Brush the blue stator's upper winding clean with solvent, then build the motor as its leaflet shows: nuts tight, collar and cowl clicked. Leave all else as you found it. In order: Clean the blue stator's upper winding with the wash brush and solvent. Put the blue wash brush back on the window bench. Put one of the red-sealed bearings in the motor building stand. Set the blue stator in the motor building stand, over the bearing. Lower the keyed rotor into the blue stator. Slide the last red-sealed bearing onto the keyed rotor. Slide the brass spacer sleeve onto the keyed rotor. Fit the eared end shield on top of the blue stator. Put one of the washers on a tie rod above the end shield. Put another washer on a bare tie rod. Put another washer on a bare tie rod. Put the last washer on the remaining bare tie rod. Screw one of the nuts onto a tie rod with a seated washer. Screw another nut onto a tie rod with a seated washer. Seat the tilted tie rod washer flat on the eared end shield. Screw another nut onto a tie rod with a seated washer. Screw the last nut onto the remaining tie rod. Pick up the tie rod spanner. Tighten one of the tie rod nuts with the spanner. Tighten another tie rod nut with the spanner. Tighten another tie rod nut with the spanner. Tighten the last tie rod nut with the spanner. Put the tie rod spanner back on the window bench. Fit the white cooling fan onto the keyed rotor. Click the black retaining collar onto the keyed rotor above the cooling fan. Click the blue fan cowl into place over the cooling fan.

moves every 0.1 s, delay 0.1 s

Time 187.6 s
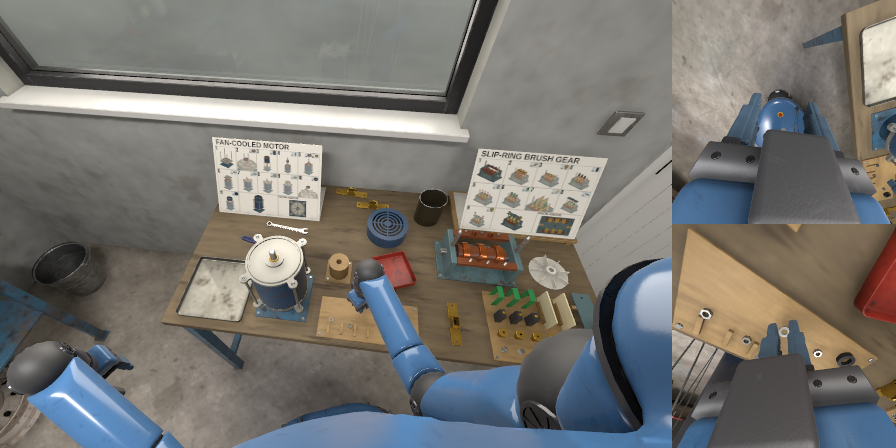C553 R520727337500600500579501561014e546652263 L375684278486599510559500581058e444653228 E487553

R474457526
R473458529501500501500
R474458530502500501500
R476455529502500501500
R478453526502500501500
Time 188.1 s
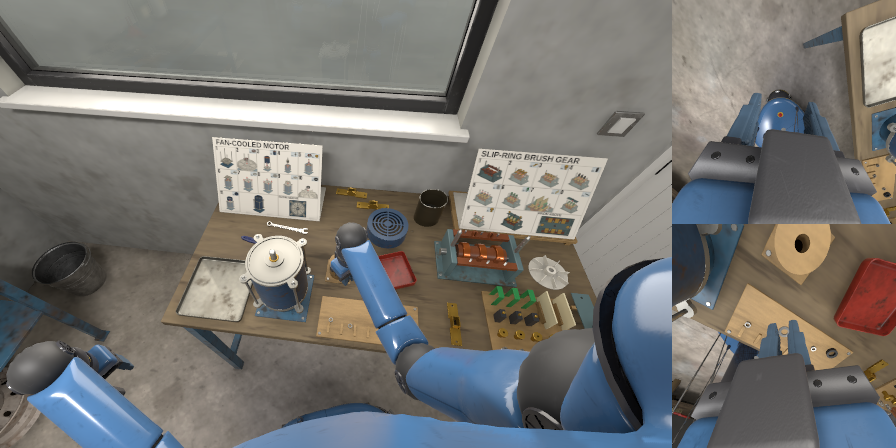C553 R507703351499600502579499561014e539649276 L375684278486599510559500581058e444653228 E487553

R478453524
R476454523501500501500
R470456521
R463461518
R455469514
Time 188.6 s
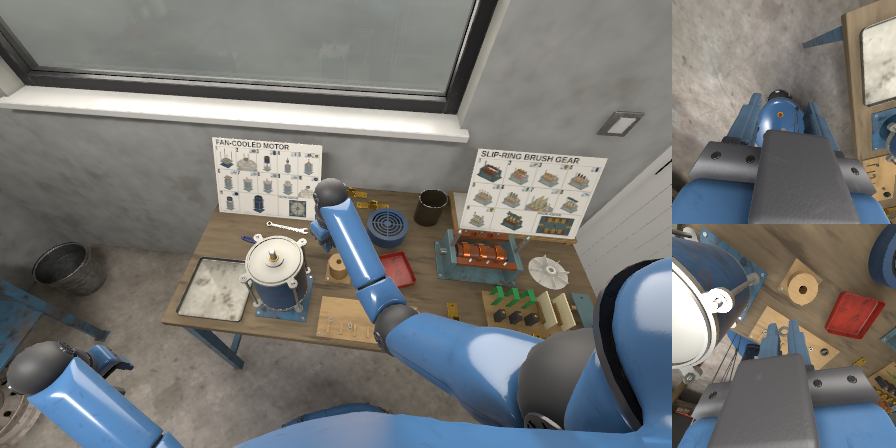C553 R494678365497600505579499561014e529641293 L375684278486598510559500581058e444653228 E487553

R449478510
R445487506499500501500
R443493504
R443498502499500500500
R446503501
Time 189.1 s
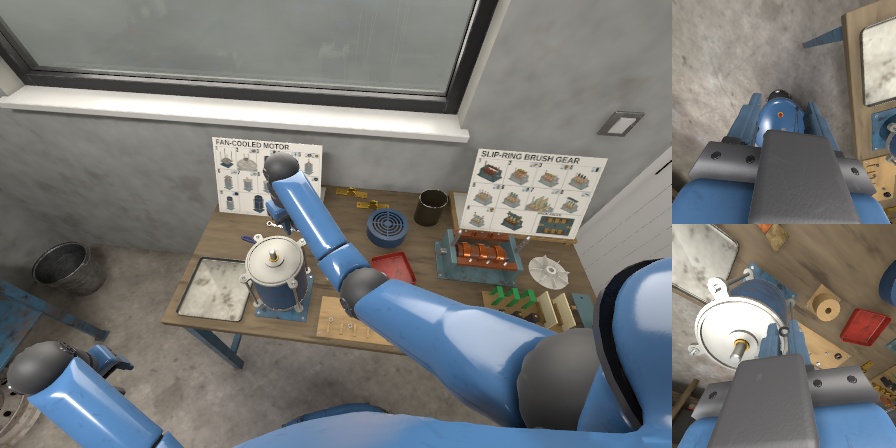C553 R465667370497600504579500561014e512626304 L375684278486599510559500581058e444653228 E487553

R455506500499500500500
R466508500498500499500
R481511500
R493512499499500500500
R500508500
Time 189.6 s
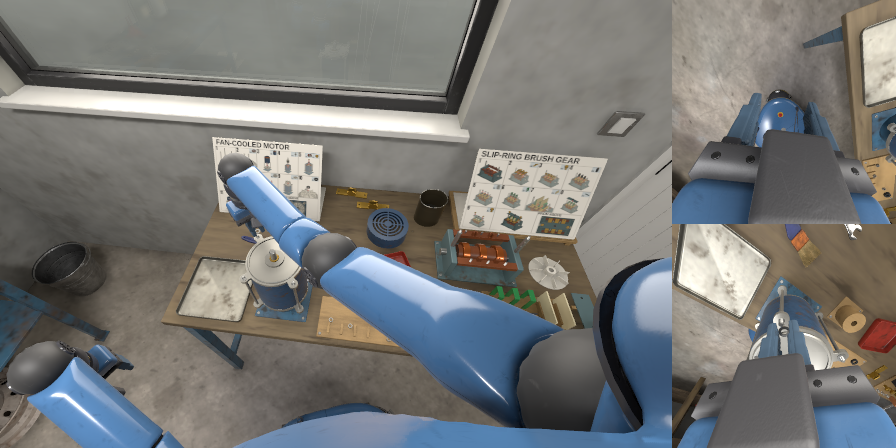C553 R444670370500600501579500561014e498608310 L375684278486599510559500581058e445653228 E487553

R501502501500500500500
hold
hold
hold
R499501499
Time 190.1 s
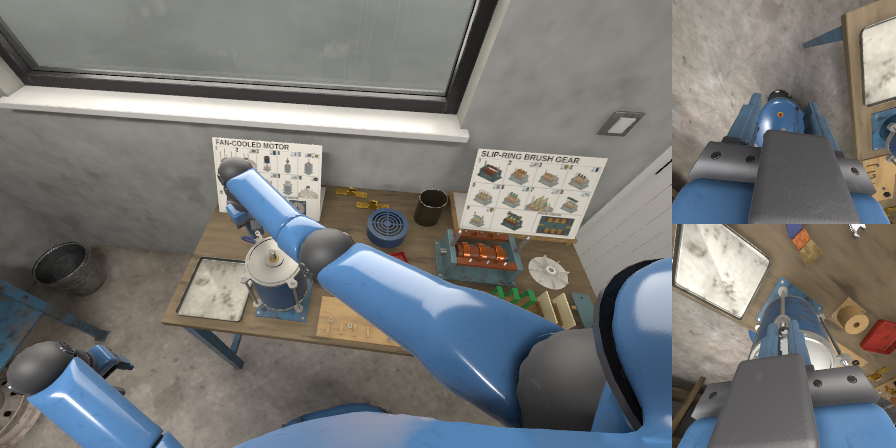C553 R443672370500600500579500561014e497606311 L375684278486599510559500581058e444653228 E487553

R499502499
hold
R500501500
hold
hold
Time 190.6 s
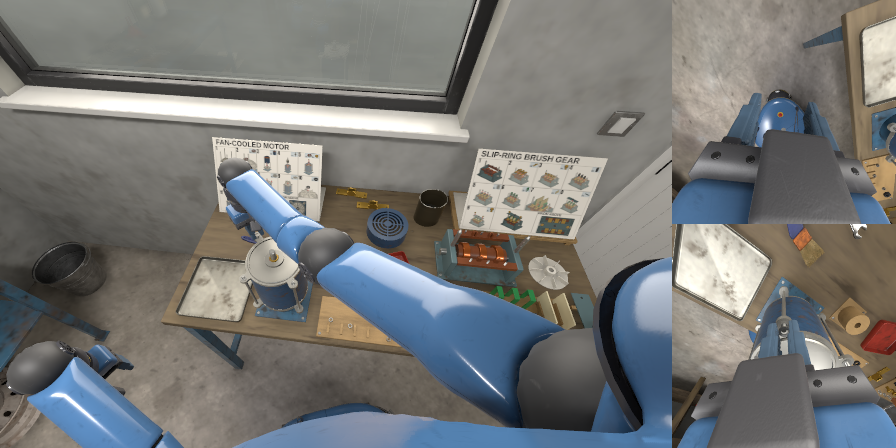C553 R443673370500600500579500561014e496606311 L375684278486599510559500581058e444653228 E487553

hold
hold
R500500499
hold
R501501499
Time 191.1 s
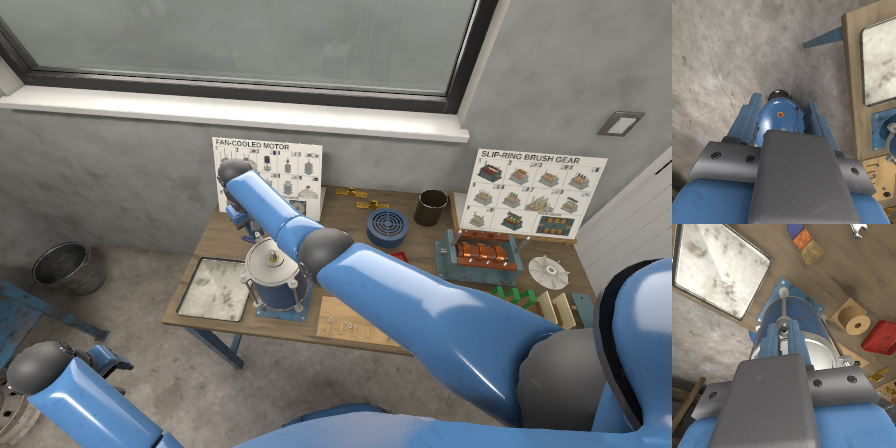C553 R443673370500600500579500561014e496606311 L375684278486599510559500581058e444653228 E487553

R501502499
hold
R500502500
R500503500
R500504500
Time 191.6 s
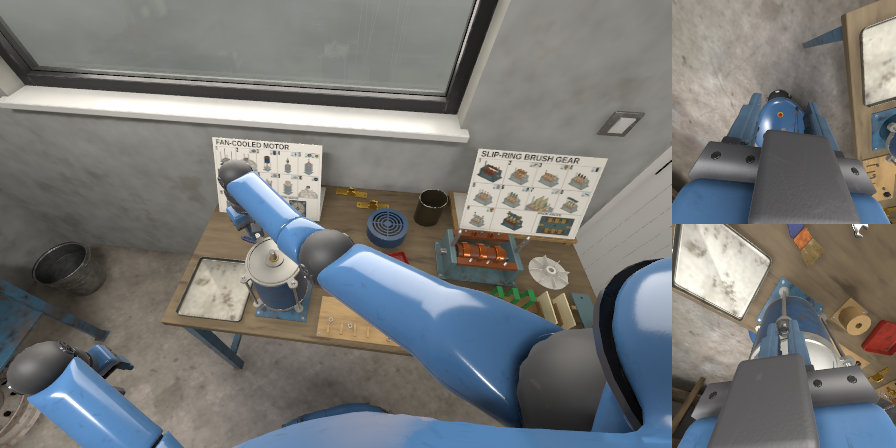C553 R443674370500600500579500561014e497606310 L375684278486599510559500581058e444653228 E487553

R500504500
hold
R500501500
hold
hold
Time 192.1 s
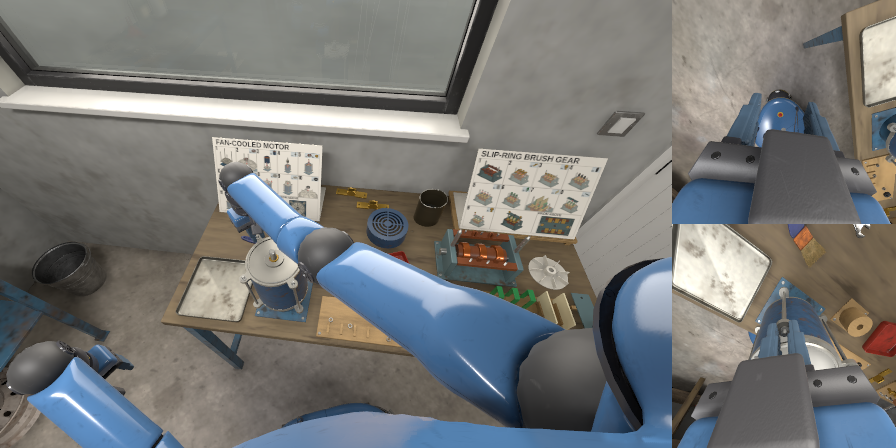C553 R443676370500600500579500561014e496606311 L375684278486599510559500581058e444653228 E487553

hold
R500500500500500499512
hold
R500499499
hold
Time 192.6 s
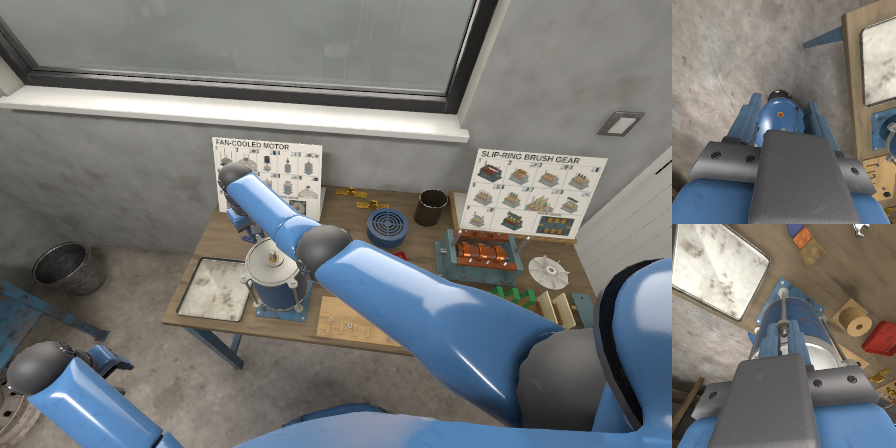C553 R443676370501600500579499561014e496604311 L375684278486599510559500581058e444653228 E487553

hold
hold
hold
hold
R501492500
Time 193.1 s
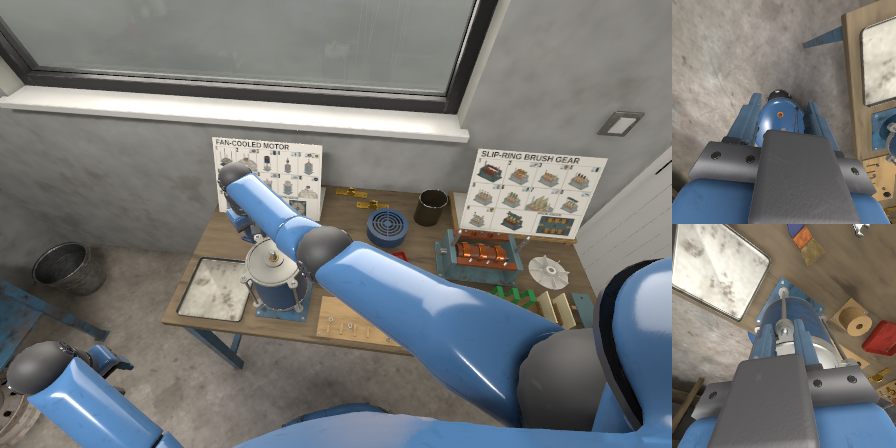C553 R443676369501600500579499561026e496605311 L375684278486599510559500581058e444653228 E487553

R502484501501500501500
R510483504502503502500
R522485508502507503500
R537488512502511502500
R548492514502514501500
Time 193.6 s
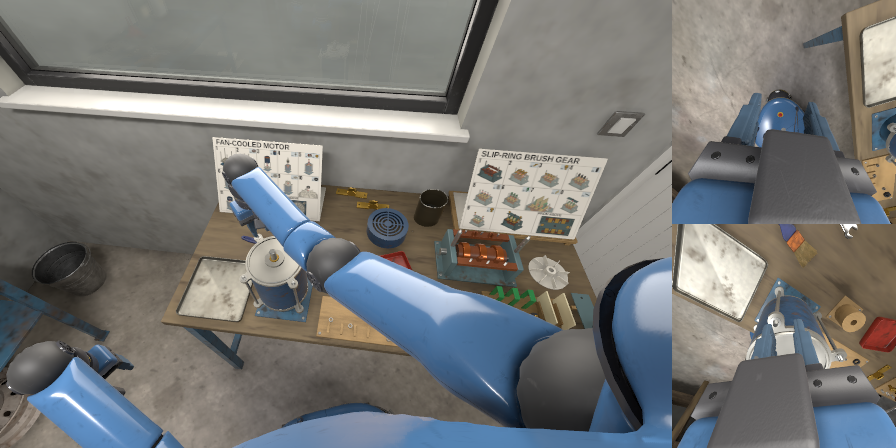C553 R448669371498600503582500557026e501613309 L375684278486599510559500581058e445653228 E487553

R555497511501514501500
R558501506501512501500
R557508497502509501500
R554514488502506501500
R548521479502504501500
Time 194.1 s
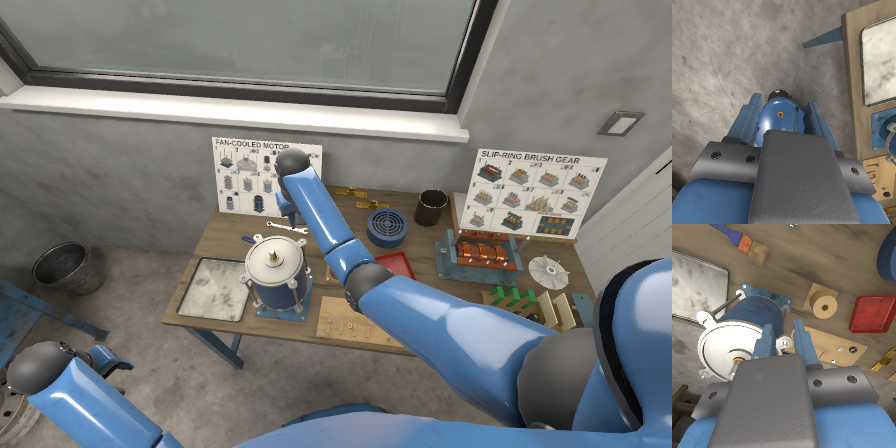C553 R477669375496600507593501536026e518629304 L375684278486599510559500581058e444653228 E487553

R541527471503503501500
R532532465503504501500
R524535461502507501500
R516537458500512502500
R508538457499517502500
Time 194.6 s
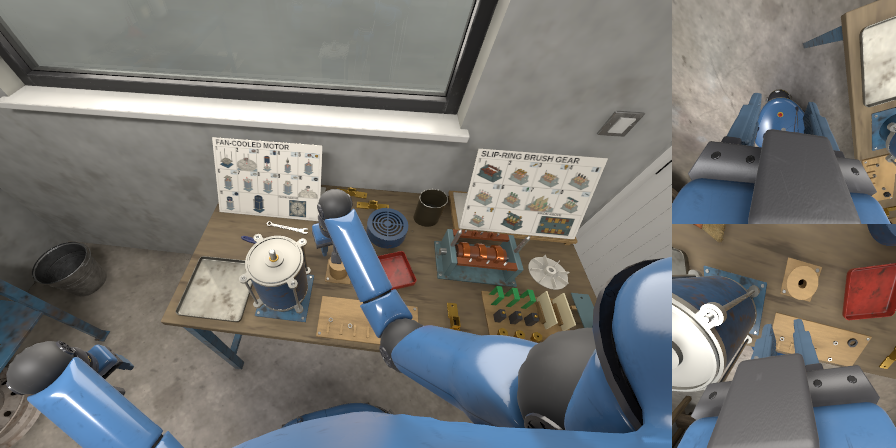C553 R497684359494599512596502528026e534646282 L375684278486599510559500581058e444653228 E487553

R501539458498521502500
R497541459496524503500
R494544462494524502500
R493546466493522500500
R495542476493516497500
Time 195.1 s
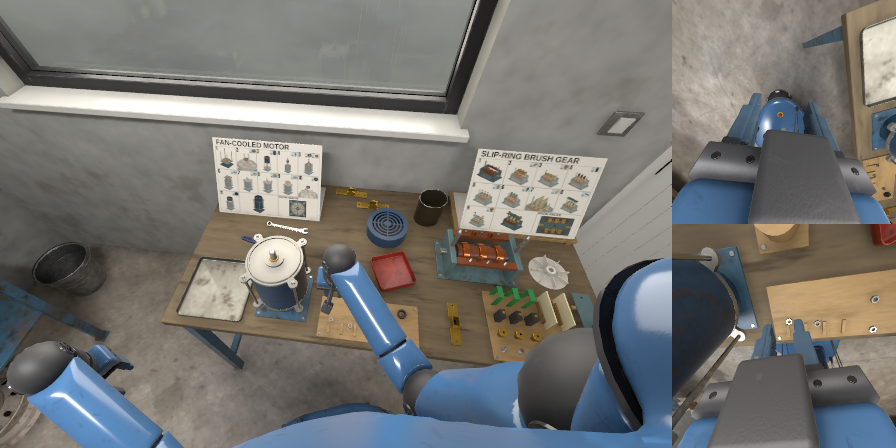C553 R498706336494599509599507488026e543652263 L375684278486599510559500581058e444653229 E487553

R498537486493510496500
R498528494495505498500
R499520498
R500510500
R501502500
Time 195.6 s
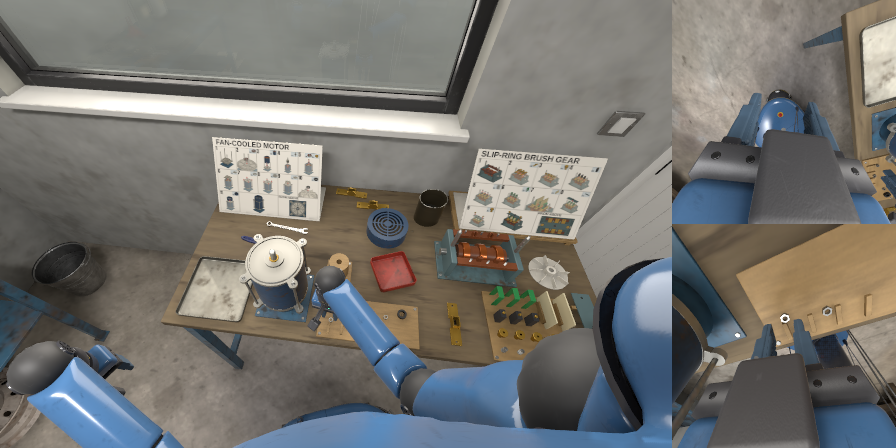C553 R496725328500600500595500470026e541652264 L375684278486599510559500581058e444653228 E487553

hold
hold
R500507500500499500500
R500514499500498499500
R500515499
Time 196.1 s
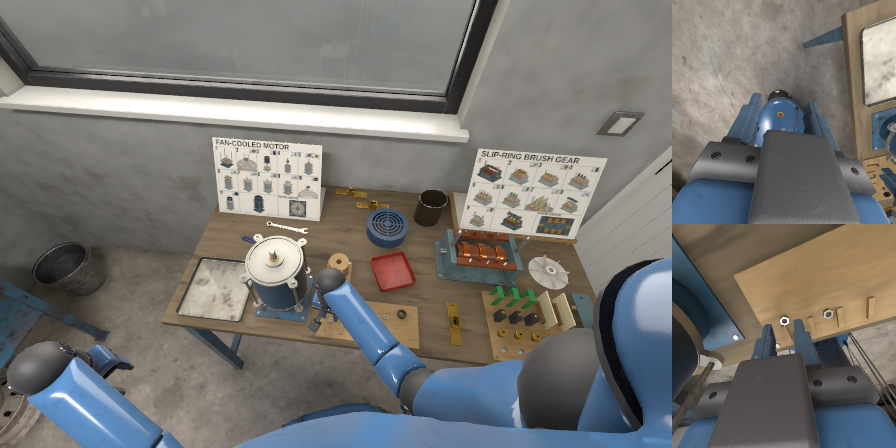C553 R496727329499600500596500471026e541652264 L375684278486599510559500581058e444653228 E487553

R500514500501499500500
R500511500
R500507500
hold
hold
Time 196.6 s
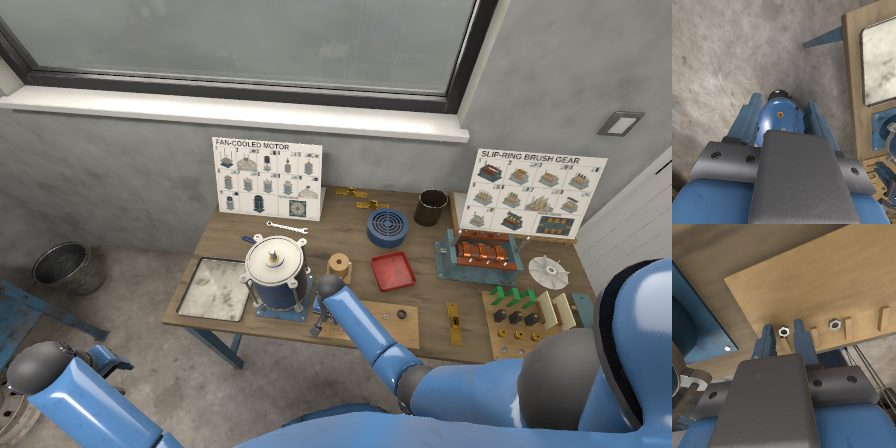C553 R496734328500600501596500473026e540651265 L375684278486599510559500581058e444653228 E487553

R500500500500500500474
hold
hold
hold
hold
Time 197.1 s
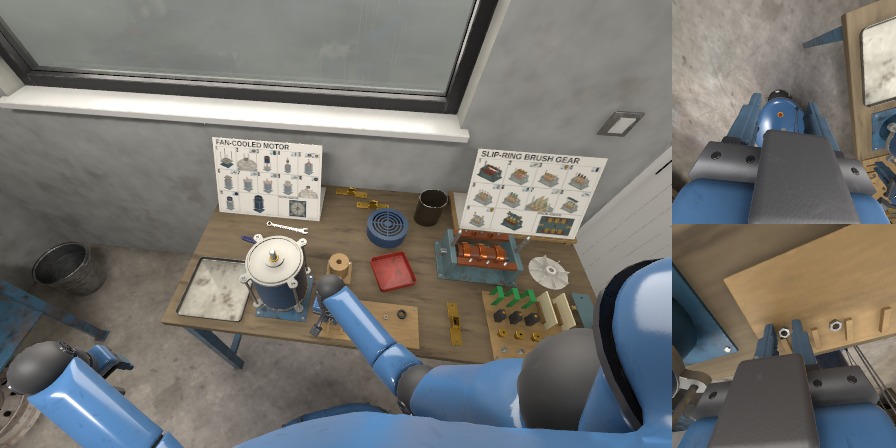C553 R496734328500600501596500473015e540651265 L375684278486599510559500581058e444653228 E487553

hold
hold
hold
R502490499
R502478500501498501500
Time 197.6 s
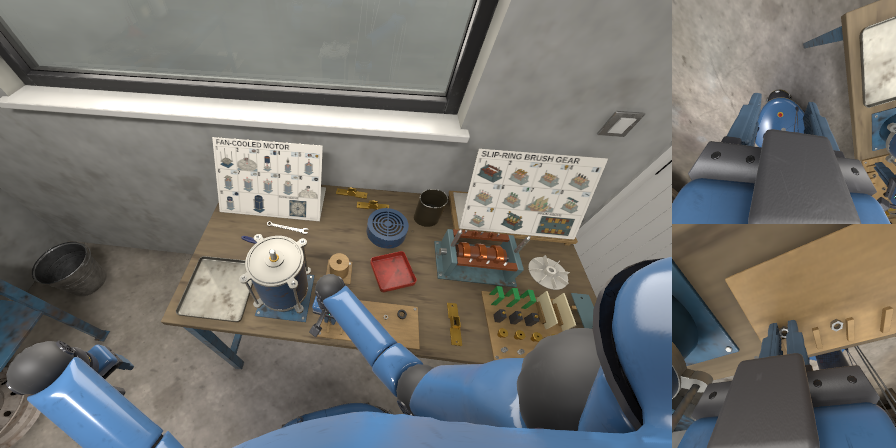C553 R496734329500600501596500472012e540651265 L375684278486599510559500581058e444653228 E487553

R503466506503490502500
R504458514505481502500
R505457521505472501500
R506460526505466500500
R505462530504464498500
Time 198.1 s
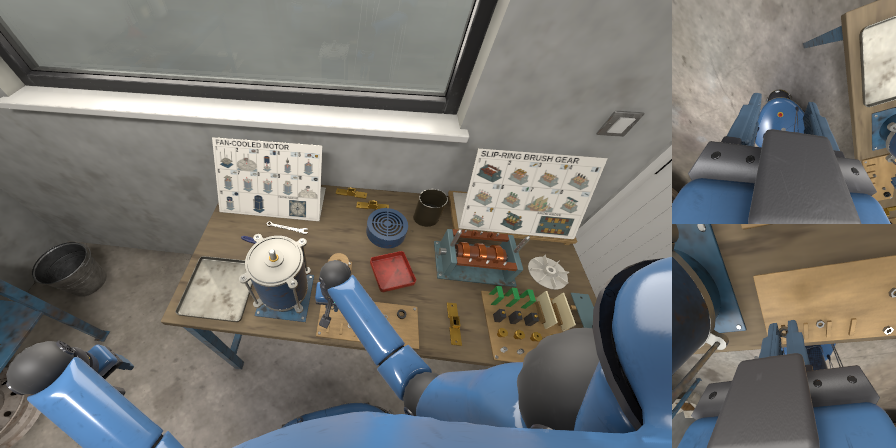C552 R498716334496600506600504499012e542652263 L375683278486598510559500581058e444653229 E487553

R504465531504463497500
R502465532503463496500
R500464533502463496500
R495462535501464496500
R490461536500465496500
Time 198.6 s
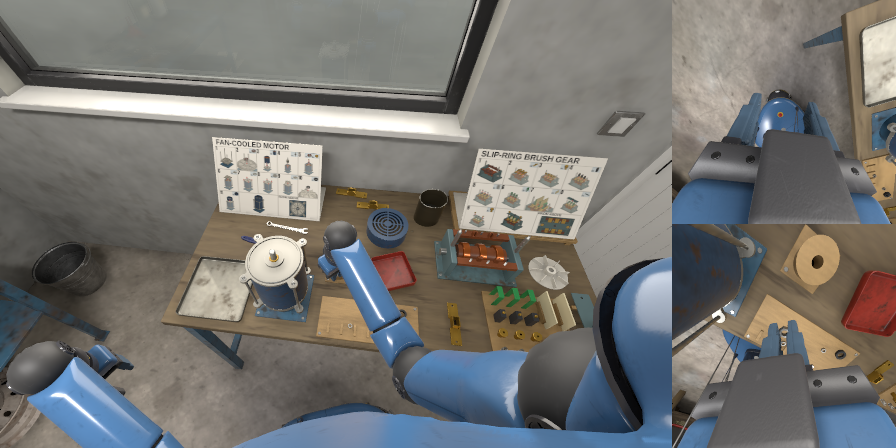C553 R500695351495599509577498564012e538649275 L375684278486599510559500581058e444653228 E487553

R482460536499465496500
R475462534499465496500
R467467527499464497500
R460473521500463498500
R456480513500463498500
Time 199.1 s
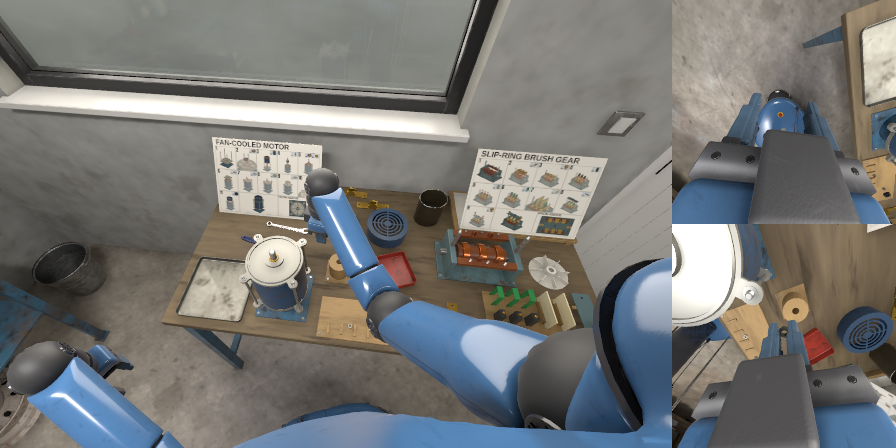C553 R488675369497600504519496598012e526636298 L375684278486599510559500581058e444653228 E487553

R454486506501464498500
R453491501501464499500
R452496498501463500500
R452499495500463500500
R453501493500464499500
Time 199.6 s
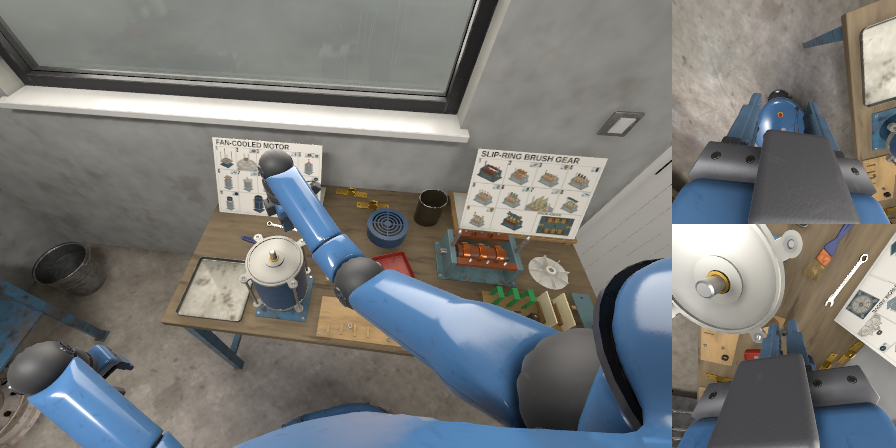C553 R463668373498600503451496587012e510622307 L375684278486599510559500581058e444653228 E487553

R460503493500470499500
R469504494499477499500
R482507496499486499500
R493508498499494499500
R500506499
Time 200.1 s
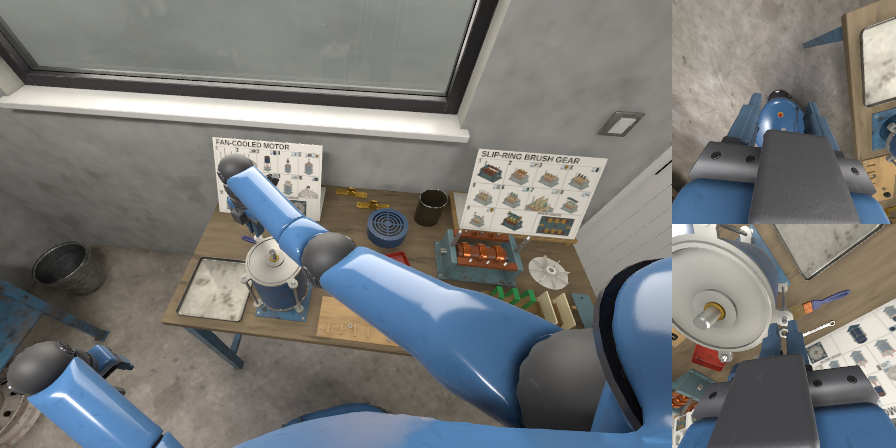C553 R444671370500600500415500552012e497607310 L375684278486599510559500581058e445653228 E487553

hold
hold
hold
hold
R499500499
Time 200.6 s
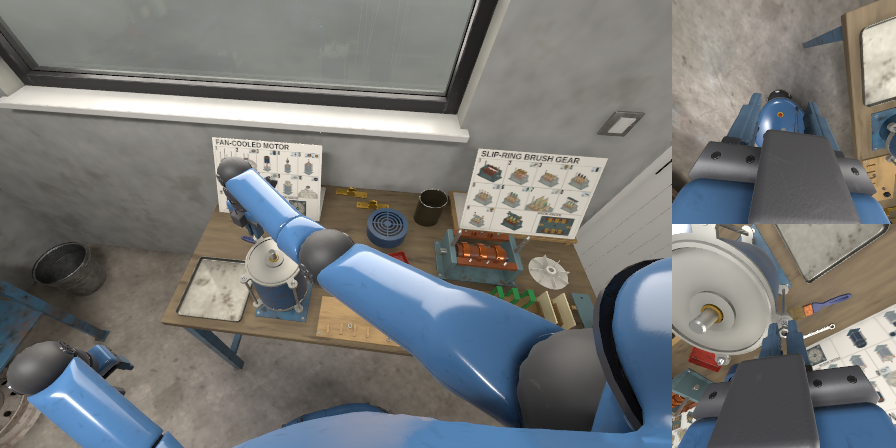C553 R443672370500600500414500551012e496606310 L375684278486599510559500581058e444653228 E487553

R499501498500499501500
R499502498
R500504499500500500500
R500504500
R500503500
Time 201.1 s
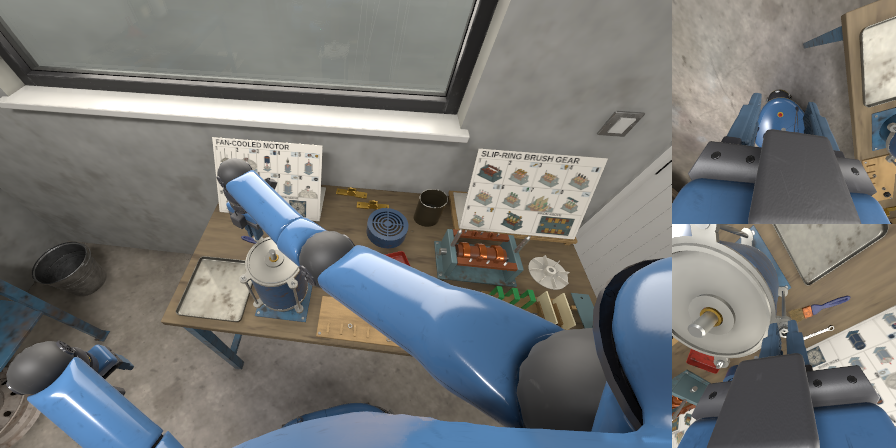C553 R443673369500600500414500550012e497607310 L375684278486599510559500581058e444653228 E487553

R500502500
R500502500
R500502500
hold
hold
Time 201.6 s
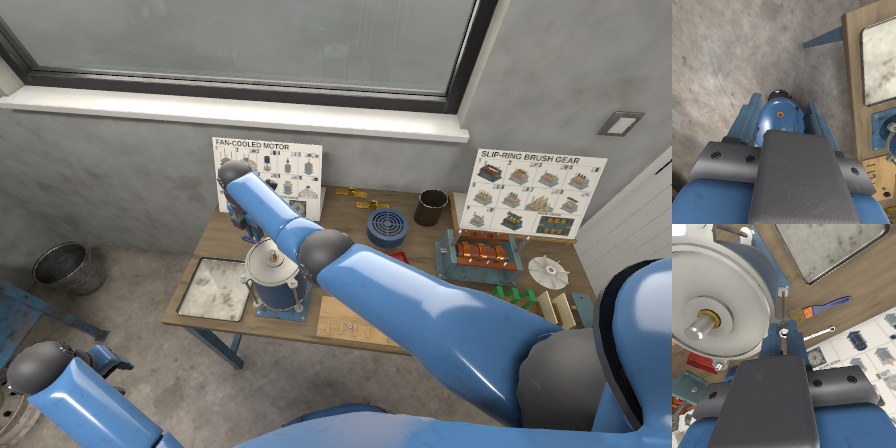C552 R443674369500600500414500550012e496606311 L375684278486598510559500581058e444653229 E487553

hold
R500502500500524500500
R500502500500549500500
R500502500499557500500
R500502500499558500500
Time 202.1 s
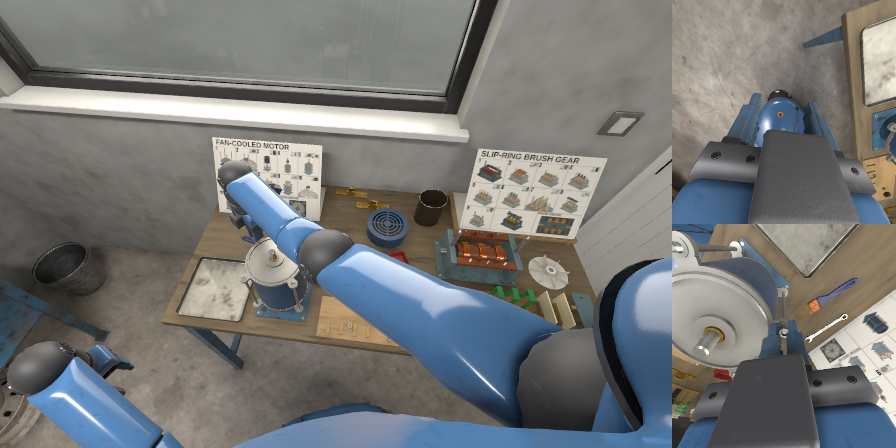C553 R443674369500600500437500577012e496606311 L375684278486599510559500581058e444653228 E487553

R501502500499558500500
R501502500499558500500
R501502499499559500500
R501501499499559500500
R501501499499558500500
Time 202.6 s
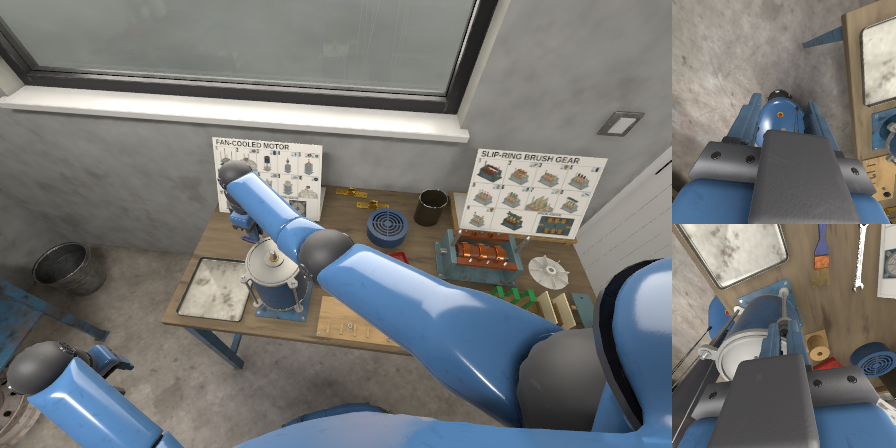C553 R443674370499600500540500592012e497607310 L375684278486599510559500581058e444653228 E487553

R501501499499558499500
R500501499499558500500
R500501499499557500500
R500501499499557500500
R500501499499558500500
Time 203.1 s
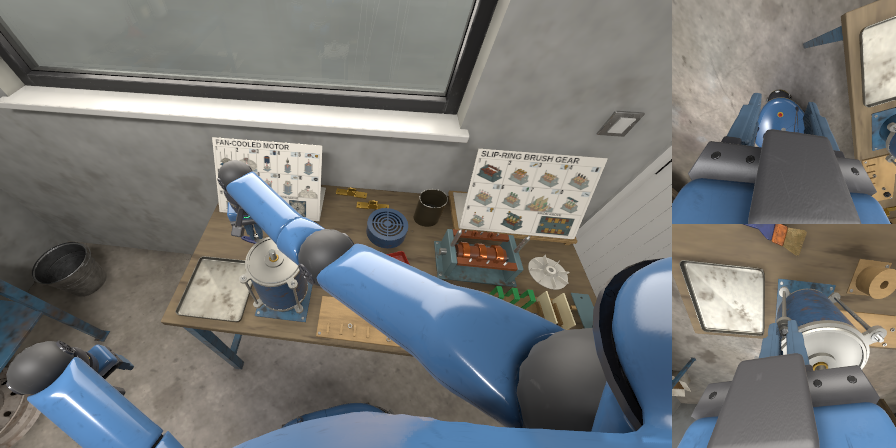C553 R443674370500600501600500506012e496606311 L375684278486599510559500581058e444653228 E487553

R500501499499558500500
R500501499499557501500
R500501499499557501500
R500501499499558500500
R499501499499558500500
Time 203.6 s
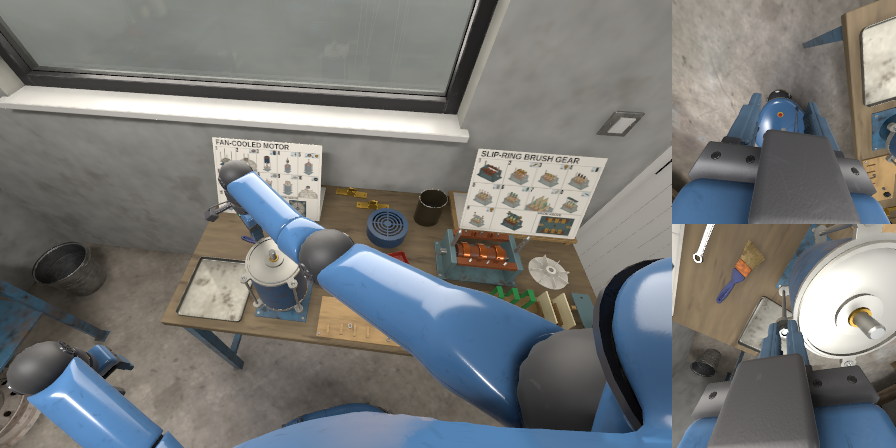C553 R443675370500600500551500414012e496606311 L375684278486599510559500581058e444653228 E487553

R499501499499557500500
R499501499500557500500
R499501499500553500510
R499501499499533500509
R499501500499511500500
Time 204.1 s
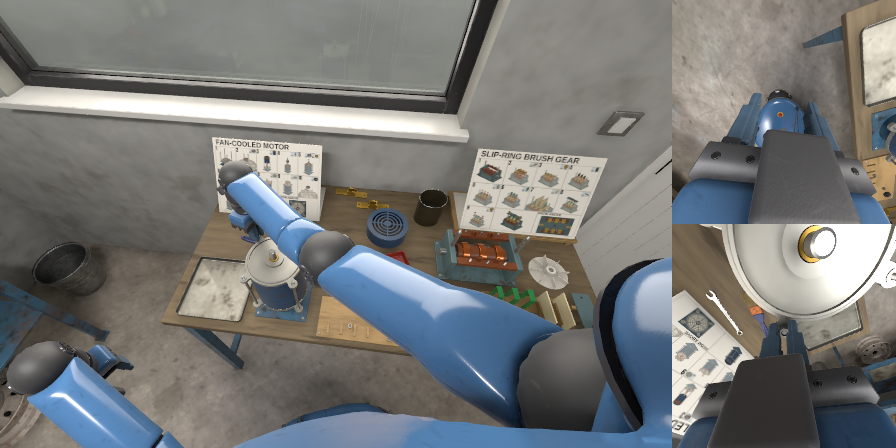C553 R443675369500600500448500414012e497607310 L375684278486599510559500581058e444653228 E487553

R500501500500502500500
hold
R500499500
hold
hold
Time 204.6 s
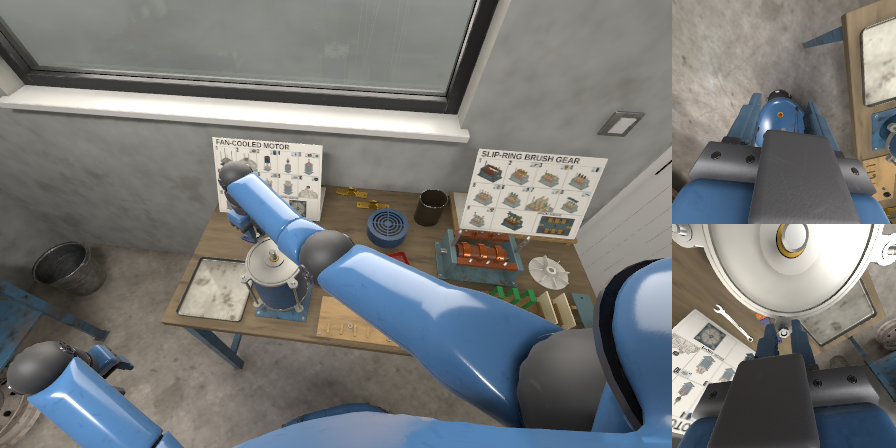C553 R443675369500600500439500420021e497607310 L375684278486599510559500581058e444653228 E487553

hold
hold
hold
R500500500500476500500
R500500500500451500500
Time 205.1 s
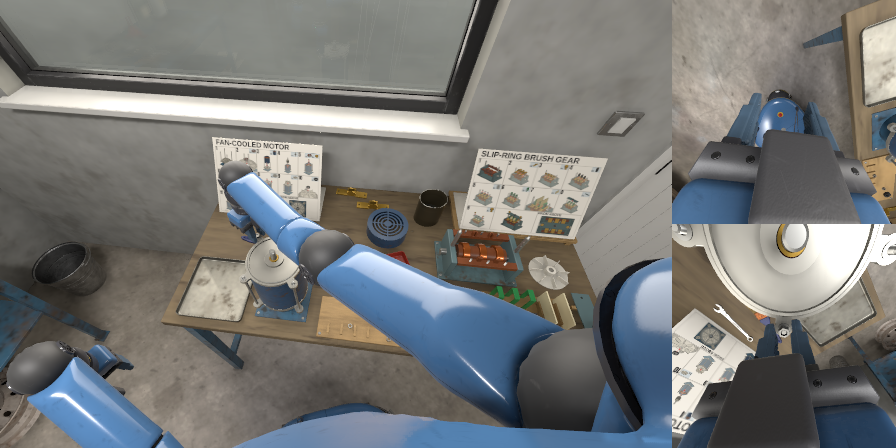C553 R443675369500600500440500420021e497607310 L375684278486599510559500581058e444653228 E487553

R500499500500443500500
R500499500500443500500
R501500499500443501500
R501500499501443501500
R501500500501443500500
